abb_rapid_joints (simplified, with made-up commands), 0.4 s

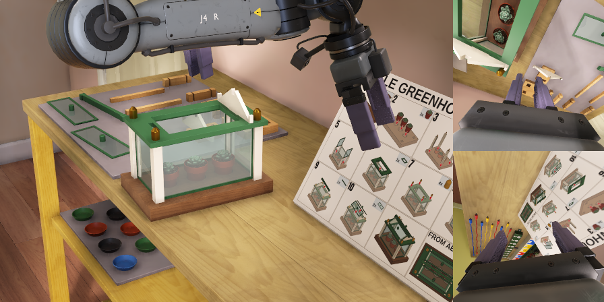R joints -13 20 -15 113 22 -81 34, 405 -304 261, 32 -21 -92, 56 83 0, 94. L joints -34 20 -30 122 30 -75 39, 215 183 207, 15 2 -99, -55 84 -6, 26. Torso joints 727. Base. Camera -17 -1251 688, 18 89 -42, 98 -20 0
T_ROB_R: MoveAbsJ [-13.5,20.0,-15.2,113.3,22.2,-80.8,33.8], v10, fine, tool0;
T_ROB_R: g_MoveTo 94.0;
T_ROB_L: MoveAbsJ [-33.7,20.4,-29.9,122.0,30.1,-75.2,39.4], v10, fine, tool0;
T_ROB_L: g_MoveTo 26.3;
Set_torso [727.2];
Set_base [0.0,0.0,0.0];

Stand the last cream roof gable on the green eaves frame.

T_ROB_R: MoveAbsJ [-13.4,20.1,-15.4,113.4,22.2,-81.0,33.9], v10, fine, tool0;
T_ROB_L: MoveAbsJ [-42.1,6.0,-3.0,120.1,-12.1,-68.5,22.5], v300, fine, tool0;
Set_torso [726.1];
